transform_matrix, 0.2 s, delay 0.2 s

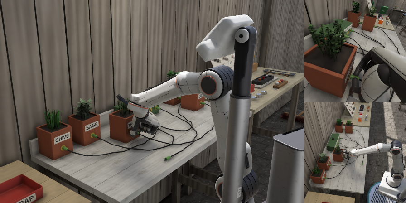R 694 24 885, 39 15 -91, 34 -94 -1, 0, tips 23 52 154, 26 79 157, 9 64 89, -14 61 80, -32 59 73. Base. Camera -609 769 1573, 80 -51 -33, -54 -84 0
matrix: 0.853 0.341 0.395 0.694 0.307 -0.940 0.148 0.024 0.422 -0.005 -0.907 0.885; gripper: 0.000; thumb: 0.023 0.052 0.154; index: 0.026 0.079 0.157; middle: 0.009 0.064 0.089; ring: -0.014 0.061 0.080; little: -0.032 0.059 0.073
base: 0.000 0.000 0.000

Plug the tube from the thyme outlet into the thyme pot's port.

matrix: 0.853 0.336 0.398 0.717 0.302 -0.942 0.148 0.035 0.425 -0.006 -0.905 0.885; thumb: 0.028 0.079 0.140; index: 0.032 0.053 0.140; ring: -0.015 0.062 0.079; little: -0.031 0.060 0.073
base: 0.000 0.000 -0.001
